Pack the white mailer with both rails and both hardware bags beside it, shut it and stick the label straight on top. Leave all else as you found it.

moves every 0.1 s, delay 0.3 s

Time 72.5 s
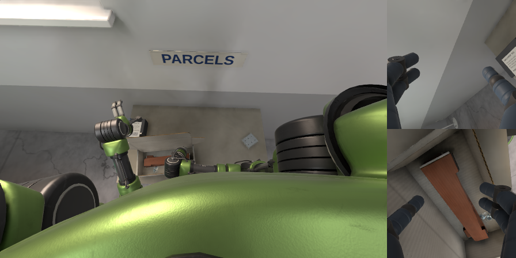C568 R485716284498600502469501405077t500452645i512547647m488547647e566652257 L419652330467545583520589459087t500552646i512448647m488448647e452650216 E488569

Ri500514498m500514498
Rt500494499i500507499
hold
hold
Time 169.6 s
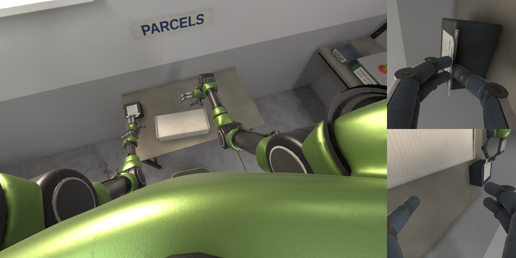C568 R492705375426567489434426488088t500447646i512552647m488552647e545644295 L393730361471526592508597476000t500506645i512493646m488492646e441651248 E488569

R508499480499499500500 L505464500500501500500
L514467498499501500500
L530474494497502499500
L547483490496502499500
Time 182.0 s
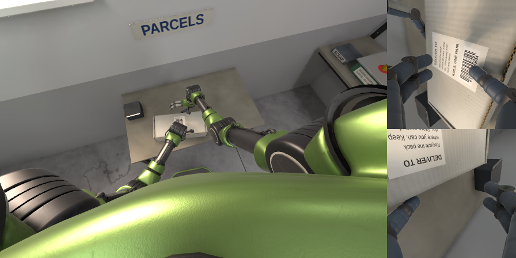C568 R473722372426567494434426491088t500446645i512552647m488552647e536640301 L480721342491571570509570430050t500534645i512466646m488466647e449652239 E488569

L497499525
Rt500501500 L498500517
Lt500504500
hold
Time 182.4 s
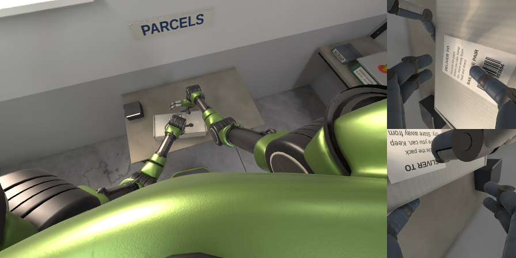C568 R473722372426567494434426491088t500446645i512552647m488552647e536640300 L479721352491571570509570430051t500534646i512466646m488466647e452652247 E488569

L499500500
hold
hold
hold
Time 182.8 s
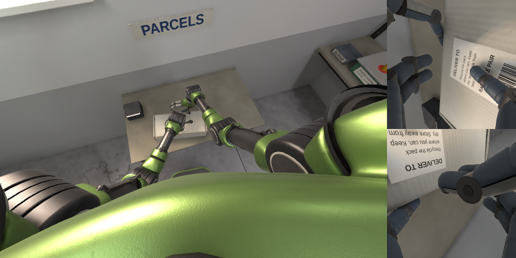C568 R473722372426567494434426491088t500447645i512552647m488552647e536640300 L479721355491571570509570430052t500535645i512466646m488466647e452651249 E488569

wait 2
R504493504500501500500 L499493496
R510487508500503500500 L496484492t500508500i500495500m500495500
R523478509500507500500 L487476482t500509500i500493500m500493500
R536472506499511500500 L477472471t500505500
R547468503499514500500 L469471462t500501500
R551466501499515500500 L466470458
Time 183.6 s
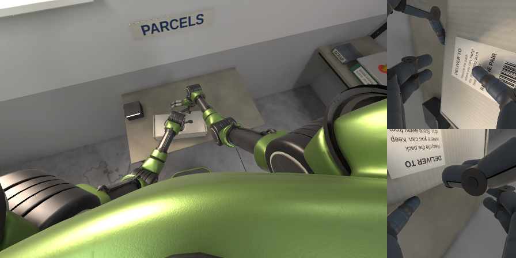C568 R475720374426567495434426492087t500447645i512552647m488552647e538641299 L478718354491571570509571430059t500540646i512464646m488464647e451652246 E488569

R552466501499515500500 L465470457
R550467501499515501500 L465471459t500499500
R542472502499513501500 L471476466
R532479501499510500500 L478482475
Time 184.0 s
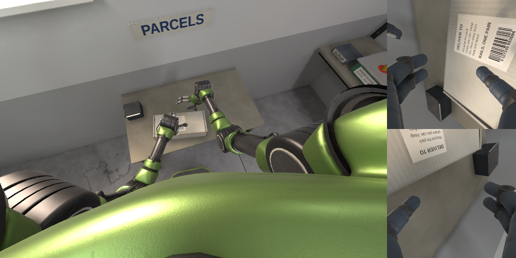C568 R490709376426567506433426504087t500447645i512552647m488552647e546646290 L468708342492571570509571430066t500543646i512460646m488460647e446652230 E488569

R519488500 L487490485
hold
hold
R500499500
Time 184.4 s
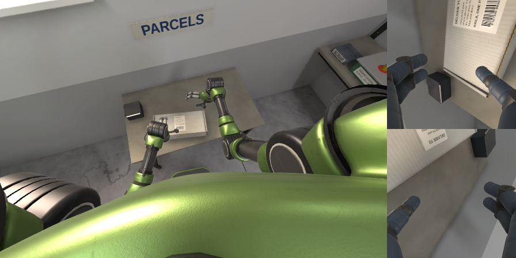C568 R504700377427567516435426514087t500447645i512552647m488552647e550648286 L459700331492571570509571430066t500543646i512460646m488460647e444651220 E488569

hold
hold
hold
hold
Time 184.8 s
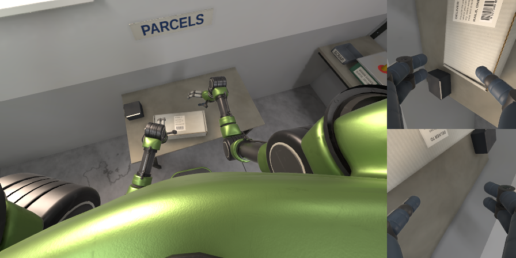C568 R505700377428567517435426515087t500447645i512552647m488552647e550648285 L458700330491571570509571430066t500543646i512460646m488460647e444651219 E488569

L500499498
hold
hold
L500500499
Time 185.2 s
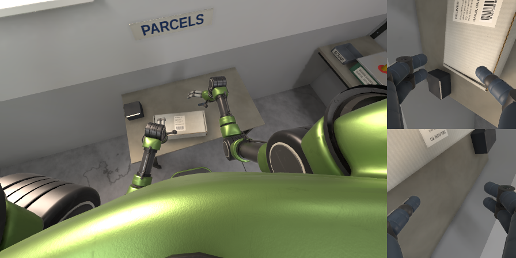C568 R505700377428567517435426515087t500447645i512552647m488552647e550648285 L458700330491571570509571430066t500543646i512460646m488460647e444651219 E488569

hold
hold
hold
hold
